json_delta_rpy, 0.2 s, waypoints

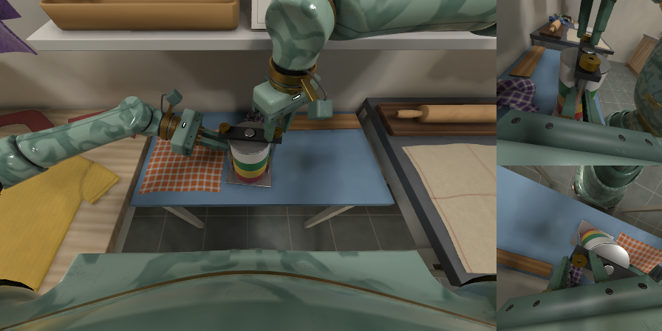R 410 -67 214, 0 1 -100, -57 82 0, 36. L 423 59 148, -13 -93 -33, -99 14 0, 13. Base. Camera 161 0 504, 48 0 -88, -1 -100 0

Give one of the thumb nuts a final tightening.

{"right": {"position": {"x": -0.5, "y": 0.1, "z": 0.5}, "grip": 0.00}, "left": {"position": {"x": -0.1, "y": 0.0, "z": 0.1}, "rotation": {"roll": 0.0, "pitch": -0.1, "yaw": 0.0}, "grip": 0.00}}
